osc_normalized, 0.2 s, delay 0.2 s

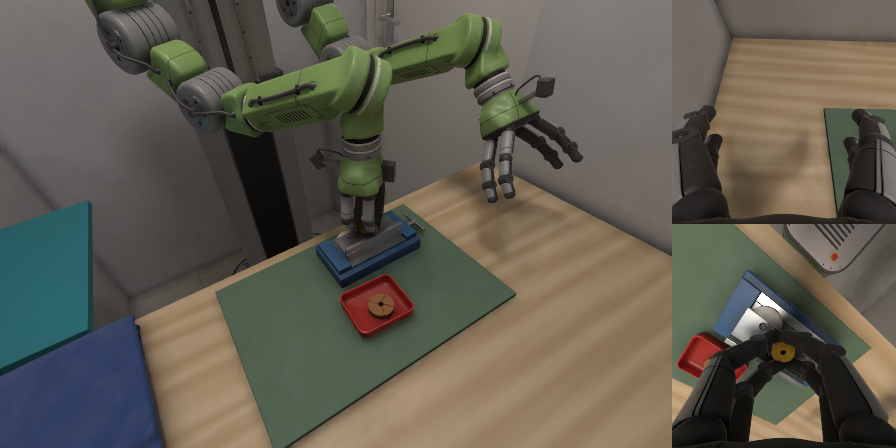R 491 47 80, 0 0 -100, -64 77 0, 0, tips 18 -13 147, 18 3 146, -18 10 147, -18 -5 146. L 625 304 147, 71 1 -70, 1 -100 0, 126, tips 18 82 142, 18 -82 142, -18 -82 142, -18 82 142. Base. Camera 887 -194 494, -68 31 -66, 49 87 -9

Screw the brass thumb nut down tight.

[-0.004, 0.002, 0.001, -0.002, 0.002, -0.416, 1.00, 0.000, 0.008, -0.004, 0.000, -0.011, -0.006, 0.000, -0.014, -0.007, 0.000, 0.011, -0.006, 0.000, 0.000, 0.000, 0.000, 0.000, 0.000, -1.00, 0.000, 0.000, 0.000, 0.000, 0.000, 0.000, 0.000, 0.000, 0.000, 0.000, 0.000, 0.000, 0.000, 0.000, 0.000]
